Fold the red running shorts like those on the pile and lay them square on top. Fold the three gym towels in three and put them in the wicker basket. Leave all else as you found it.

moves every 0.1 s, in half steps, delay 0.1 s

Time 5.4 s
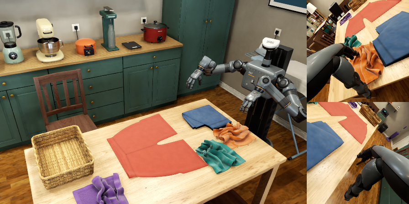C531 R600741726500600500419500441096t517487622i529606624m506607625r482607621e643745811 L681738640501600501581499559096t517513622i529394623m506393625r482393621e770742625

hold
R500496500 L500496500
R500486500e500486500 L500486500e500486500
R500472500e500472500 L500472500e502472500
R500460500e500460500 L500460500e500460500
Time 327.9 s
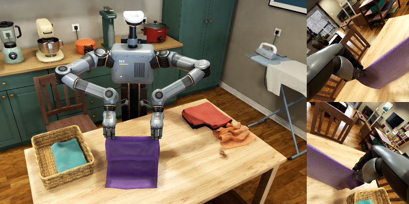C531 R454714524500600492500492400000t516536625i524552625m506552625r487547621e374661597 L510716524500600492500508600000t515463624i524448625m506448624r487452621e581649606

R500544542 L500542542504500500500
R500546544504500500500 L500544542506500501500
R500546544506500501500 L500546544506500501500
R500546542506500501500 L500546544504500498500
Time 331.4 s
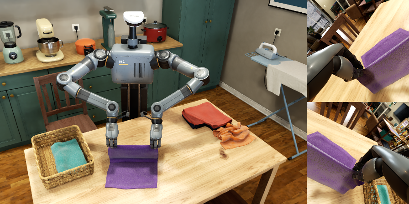C531 R455742537500600501500501400000t516536625i524552625m506552625r487547621e374674600 L510744537500600500500500600000t515463624i524448625m506448624r487452621e582663607

R498506458e517500488 L500506458
R498510460e517506490 L500508458
R500510458e519504488 L500510458
R500512458e521506488 L500514458
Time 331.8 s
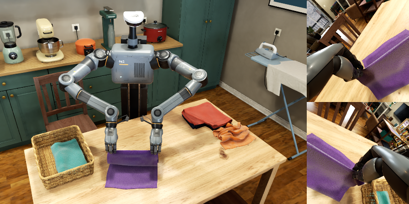C531 R454744528500600501500501400000t516536625i524552625m506552625r487547621e377674597 L510746528500600500500500600000t515463624i524448625m506448624r487452621e578664603

R500516460e521504488 L500516460
R499520464 L502518462
R497520464 L501520464
R499520464 L501522464e474512481
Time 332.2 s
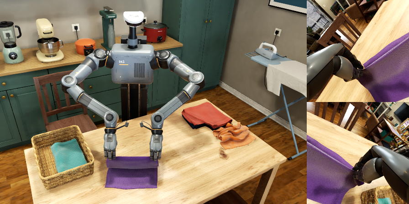C531 R455748519500600501500501400000t516536625i524552625m506552625r487547621e382675594 L510749519500600500500500600000t515463624i524448625m506448624r487452621e573667600

R499524466 L501524466e474510481
R499528468 L501528468
R499530470 L501532470
R501532472 L501532472
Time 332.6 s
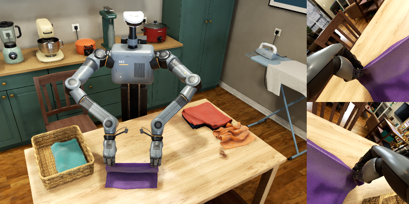C531 R455753511500600501500501400000t516536625i524552625m506552625r487547621e388678593 L510755511500600500500500600000t515463624i524448625m506448624r487452621e568669596

R498534476 L500534476
R498536478 L500536476
R498536478 L500538478
R500538480 L502538480
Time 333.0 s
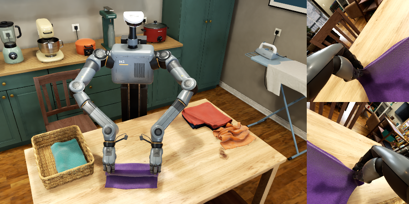C531 R455760505500600501500501400000t516536625i524552625m506552625r487547621e394682591 L510762505500600500500500600000t515463624i524448625m506448624r487452621e562675594

R499538484 L501540484
R499534490 L501536490
R498528496498500502500 L500528496
R500522502 L500520502
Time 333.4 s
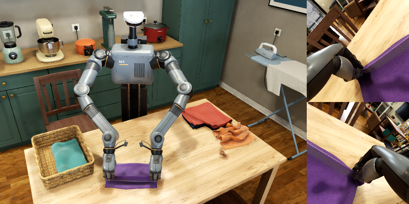C531 R455769502500600501500501400000t516536625i524552625m506552625r487547621e400687591 L510771502500600500500500600000t515463624i524448625m506448624r487452621e556681593

R500516504 L500514504500500500500
L500508502
R500502502
hold
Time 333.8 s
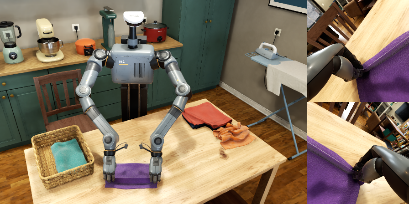C531 R455772502500600500500500400000t516536625i524552625m506552625r487547621e402689592 L510774502499600500500500600000t515463624i524448625m506448624r487452621e555683593

L502500500
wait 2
R498498498t505533485i499482492m500492495r500503500 L500498498t505468485i498519491m500507496r500497501
R498498496t502512495i500500499m500506499r499511501 L500498496t503489495i500499499m500493499r499485502
R501496494t501487499i502521501m500517500r498527501e504492496 L500496496t502514499i502478501m500482500r498475502
